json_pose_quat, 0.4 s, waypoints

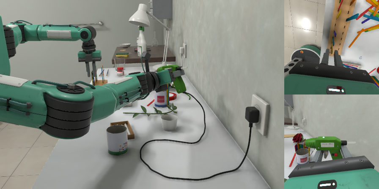R 735 241 181, 68 73 -3, 69 -63 37, 55. L 338 602 109, 0 5 -100, 100 4 0, 17. Base. Camera 636 -801 438, -3 95 -30, 100 2 -4
{"right": {"position": [0.735, 0.241, 0.181], "rotation": [0.153, -0.592, -0.405, -0.680], "gripper": 0.055}, "left": {"position": [0.338, 0.602, 0.109], "rotation": [0.017, -0.692, -0.722, -0.016], "gripper": 0.017}, "base": [0.000, 0.000, 0.000]}

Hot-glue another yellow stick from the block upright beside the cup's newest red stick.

{"right": {"position": [0.734, 0.241, 0.182], "rotation": [0.153, -0.591, -0.405, -0.681]}, "left": {"position": [0.338, 0.601, 0.106], "rotation": [0.018, -0.691, -0.722, -0.020], "gripper": 0.000}}
